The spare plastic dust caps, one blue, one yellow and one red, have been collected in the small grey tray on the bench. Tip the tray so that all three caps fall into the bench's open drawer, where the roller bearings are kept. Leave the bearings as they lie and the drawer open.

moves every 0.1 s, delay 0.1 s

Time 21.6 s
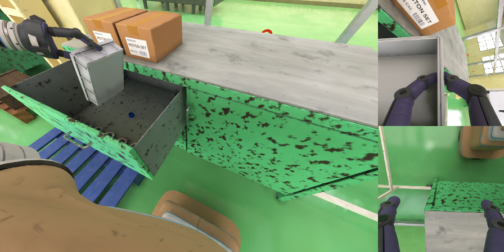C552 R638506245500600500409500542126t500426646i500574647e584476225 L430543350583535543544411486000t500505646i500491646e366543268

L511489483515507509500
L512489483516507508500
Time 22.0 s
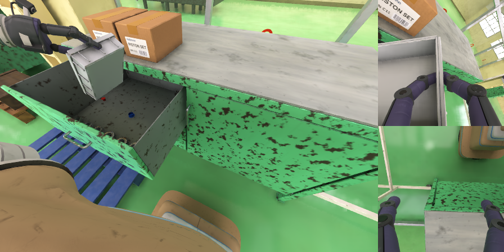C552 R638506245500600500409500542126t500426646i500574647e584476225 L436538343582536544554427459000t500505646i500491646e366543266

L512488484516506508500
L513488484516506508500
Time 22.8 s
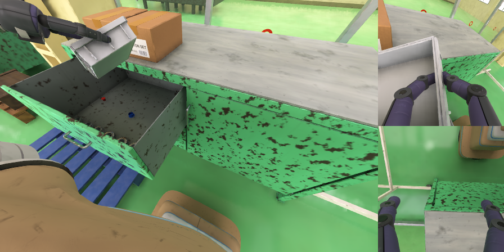C552 R638506245500600500409500542126t500426646i500574647e584476225 L453529332581541541555469422000t500505646i500491646e368539276

L539488494510510512500
L541490497509508512500e528474550
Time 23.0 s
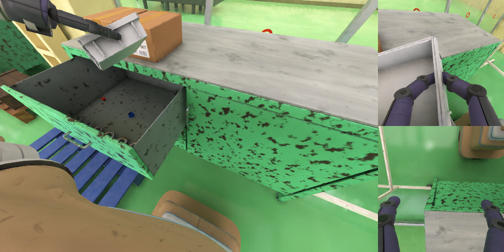C552 R638506245500600500409500542126t500426646i500574647e584476225 L459527331580544539553477418000t500505646i500491646e370536281

L545492501508506511500e535471549
L549494505505503509500e538468542
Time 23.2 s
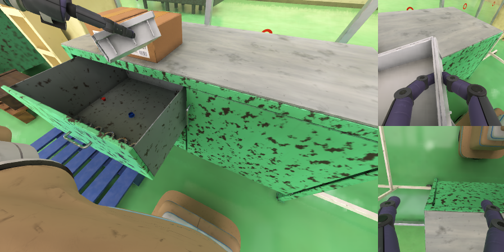C552 R638507245500600500409500542126t500426646i500574647e584476225 L471526332578550537549489413000t500505646i500491646e379528297

L553497508503501508500e543465536
L552497509503500507500e542463525
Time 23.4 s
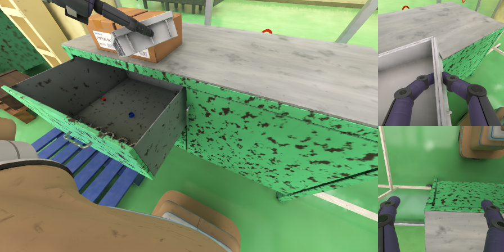C552 R638507245500600500409500542126t500426646i500574647e584476225 L482526334575555537548494413000t500505646i500491646e389520305

L544498507502500506500e534468515
L533498506502500504500e527475508
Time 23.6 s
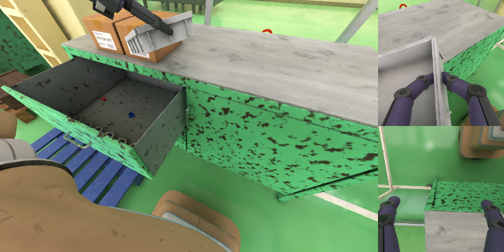C552 R638506245500600500409500542126t500426646i500574647e584476225 L490526336573557537548496412000t500505646i500491646e393516307

L517498503e514486502
L505498501501499500500e505496501
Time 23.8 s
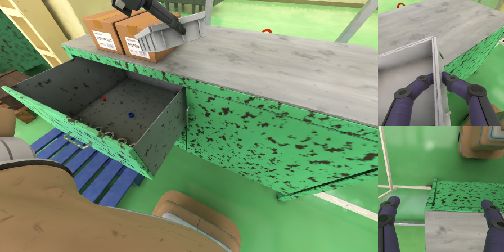C552 R638507244500600500409500542126t500426646i500574647e584476225 L497526337571559538548498412000t500505646i500491646e400509309

hold
hold
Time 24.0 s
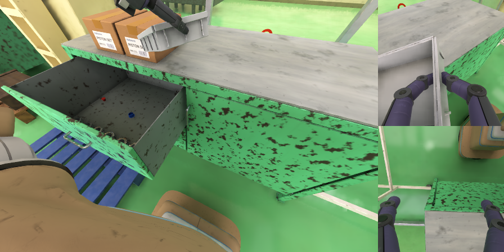C552 R638506244500600500409500542126t500426646i500574647e584476225 L497526337571559538548499413000t500505646i500491646e400509309

hold
hold
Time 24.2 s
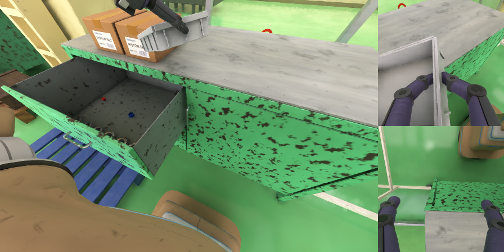C552 R638506244500600500409500542126t500426646i500574647e584476225 L497526337571559538548498413000t500505646i500491646e400509309

L499499499
L498499499
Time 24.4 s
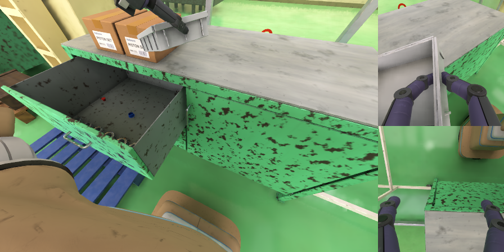C552 R638506244500600500409500542126t500426646i500574647e584476225 L497526337571559538548498413000t500505646i500491646e400509309

hold
hold
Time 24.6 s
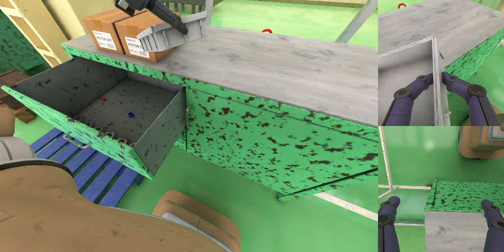C552 R638506244500600500409500542126t500426646i500574647e584476225 L496526337571559538549498413000t500505646i500491646e400509309

hold
L507500500501500501500
L516503502502501502500
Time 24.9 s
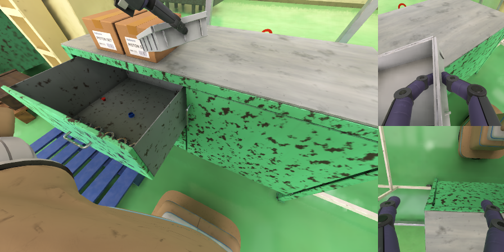C552 R638506244500600500409500542126t500426646i500574647e584476225 L496526337571559538549498413000t500505646i500491646e400509309

L530507505504502503500
L541510507505503504500
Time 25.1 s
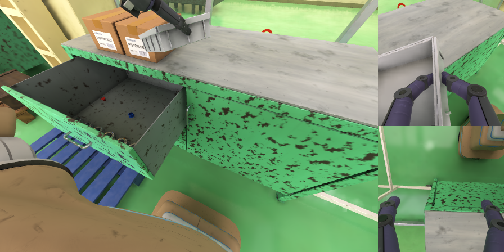C552 R638506244500600500409500542126t500426646i500574647e584476225 L501527338571559539548501412000t500505646i500491646e406508312

L550512508505504505500
L552512509505504504500
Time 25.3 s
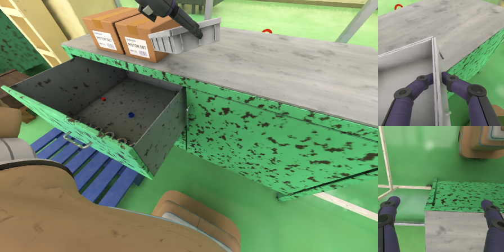C552 R638506244500600500409500542126t500426646i500574647e584476225 L511530340570561539545505411000t500505646i500490646e415506315

L553513510506504504500
L552514510506503504500
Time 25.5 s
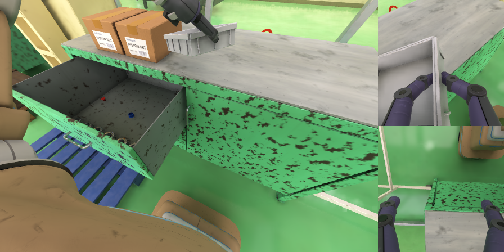C552 R638506244500600500409500542126t500426646i500574647e584476225 L519533342569562538543508410000t500505646i500490646e421505316

L552515510506503503500
L550516510505502502500
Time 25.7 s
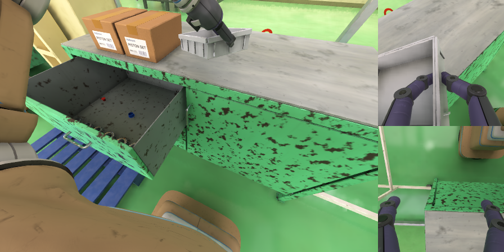C552 R638506244500600500409500542126t500426646i500574647e584476225 L531536345568563538540513409000t500505646i500490646e432505318

L548517511505501502500
L547517511505501502500
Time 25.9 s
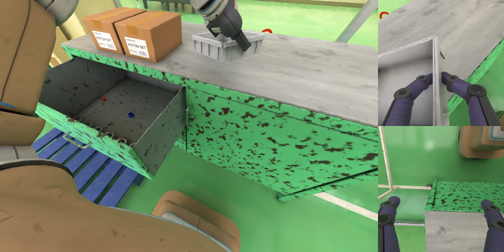C552 R638506244500600500409500542126t500426646i500574647e583476225 L542540347567563539538516409000t500505646i500490646e443506318

L543518510504501501500
L535519508503501500500
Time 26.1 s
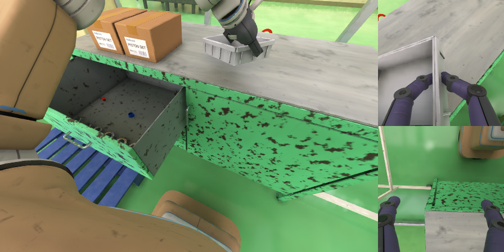C552 R638506244500600500409500542126t500426646i500574647e583476225 L555545351566564540536520409000t500505646i500490646e458508317

L523521506
L513522504
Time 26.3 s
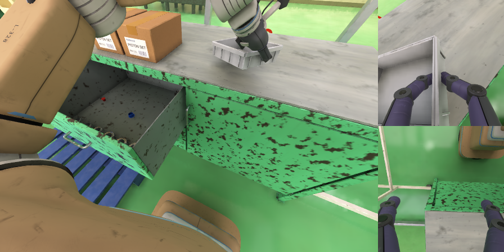C552 R638506244500600500409500542126t500426646i500574647e583476225 L562550352566564540536521409000t500505646i500490646e463511316

L506521502499499498500
L502519500495500497500
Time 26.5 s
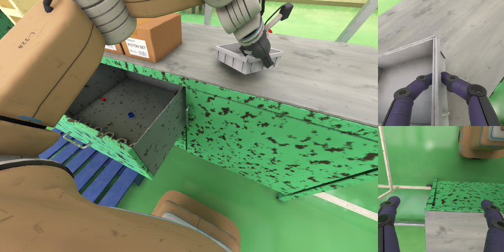C552 R638506244500600500409500542126t500426646i500574647e583476225 L564554353566563541536521409000t500505646i500490646e464513316

L499515500492500496500
L498512501490500496500
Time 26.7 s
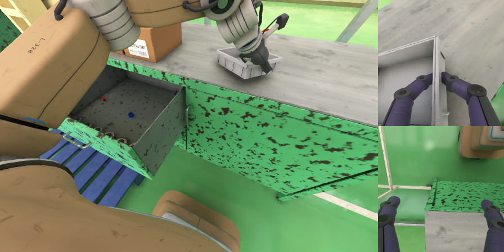C552 R638506244500600500409500542126t500426646i500574647e583476225 L565559353567564538536517408000t500505646i500490646e464516318

L498509500490500496500
L498506500492500496500
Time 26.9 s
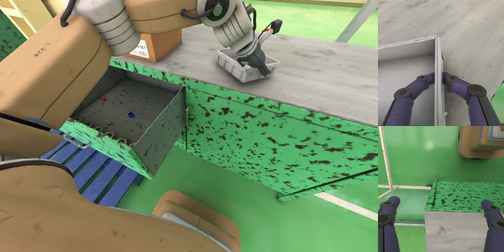C552 R638506244500600500409500542126t500426646i500574647e583476225 L565562354569564532537507407000t500505646i500491646e462520320

hold
hold
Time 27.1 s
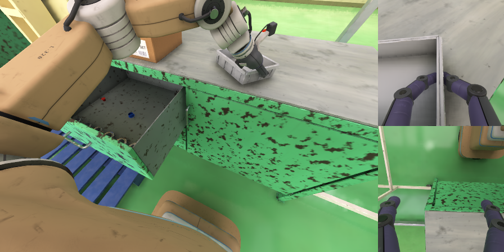C552 R638506244500600500409500542126t500426646i500574647e583476225 L565564354571564530537502407000t500505646i500491646e462521320

L499499499499500500500
hold
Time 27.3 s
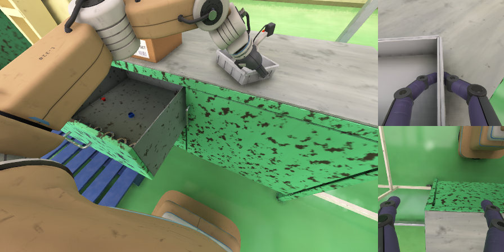C552 R638506244500600500409500542126t500426646i500574647e583476225 L565564354571564529537501407000t500505646i500491646e462521320

hold
L498499499t500484491i500527484
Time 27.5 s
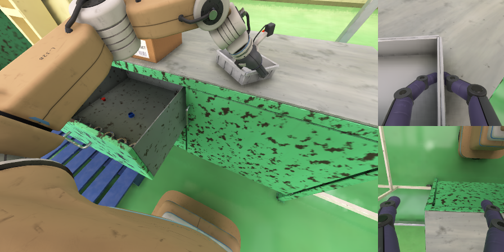C552 R638506244500600500409500542126t500426646i500574647e583476225 L565564354571565528537500407000t500505646i500491646e462521320

L498500499t500494498i500510496
L499499499t500501500i500499500
Lt500503500i500497500
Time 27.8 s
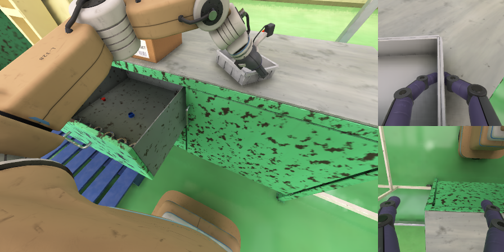C552 R638506244500600500409500542126t500426646i500574647e583476225 L565564354571564528537500407000t500506646i500490646e462521320

L499497499t500505500i500496500
Lt500517499i500483500
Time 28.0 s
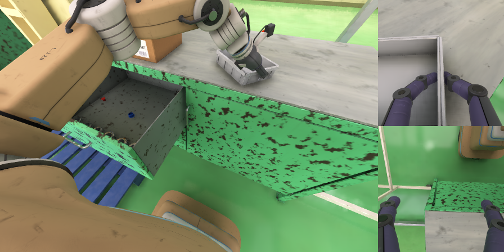C552 R638506244500600500409500542126t500426646i500574647e583476225 L565564354571565528537500407003t500508646i500488646e462521320

L498497499t500529499i500472500
L498496500t500525500i500478500
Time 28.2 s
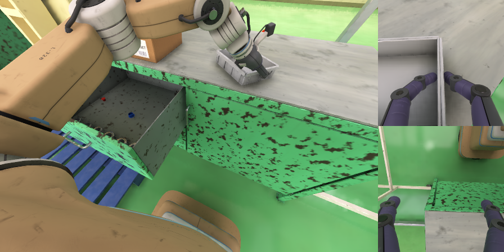C552 R638506244500600500409500542126t500426646i500574647e583476225 L565564354571564528537500407013t500513646i500484646e462521320

L497492499i500488500
L496487498
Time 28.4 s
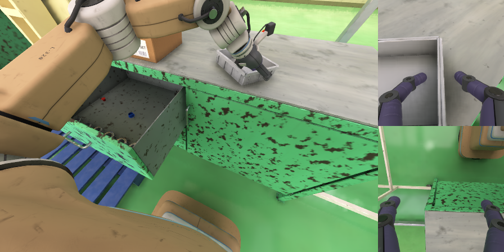C552 R638506244500600500409500542126t500426646i500574647e583476225 L565563354571565528537500407055t500536646i500464646e462520320

L492477497
L488469495500500499500
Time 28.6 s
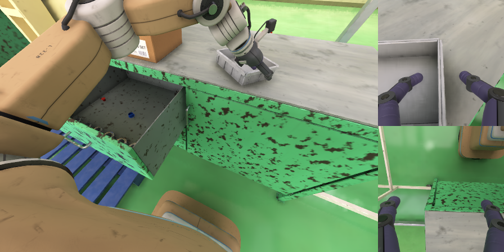C552 R638506244500600500409500542126t500426646i500574647e583476225 L564561353571564528537500407059t500538646i500463647e461519320

L483465493501500498500
L479463491501500496500
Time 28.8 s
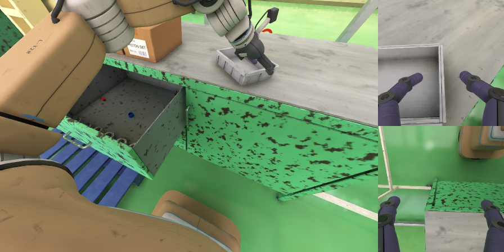C552 R638506244500600500409500542126t500426646i500574647e583476225 L561553352572564529537500407059t500538646i500463647e457514320

L476463491502500495500
L475466491502500496500
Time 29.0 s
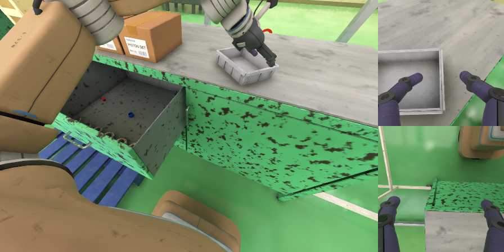C552 R638506244500600500409500542126t500426646i500574647e583476225 L558547351573562529537500407059t500538646i500463647e454513320

L479472491501501496500
L484479493501501497500
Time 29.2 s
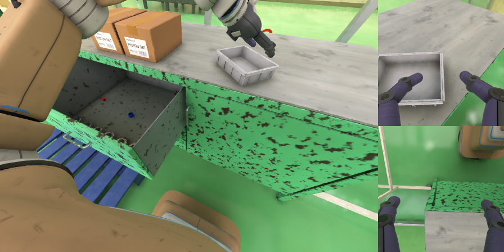C552 R638506244500600500409500542126t500426646i500574647e583476225 L553539349575558531537501407059t500538646i500463647e448510320

L491488496
L497495498
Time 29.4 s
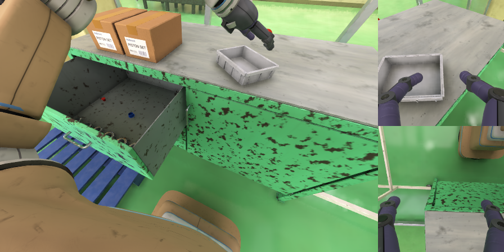C552 R638506244500600500409500542126t500426646i500574647e584476225 L549534347577556531537501407059t500538646i500463647e443509320

hold
hold
